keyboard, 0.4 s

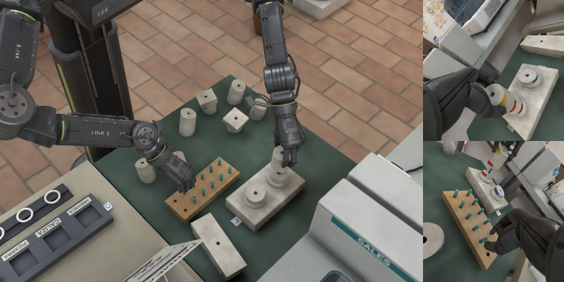R -77 1001 674, 0 100 0, 93 0 -37, 8, tips 13 24 104, 13 54 105, 5 36 62, -9 34 56, -18 33 50. L 177 920 707, 0 100 0, -32 0 95, 41, tips 13 -11 104, 20 -65 106, 5 -65 105, -8 -35 47, -18 -35 43. Base. Camera 1067, 0 77 63, 100 0 0

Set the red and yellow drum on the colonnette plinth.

R> f6 w1 e1 L> f6 k1 e1 x15
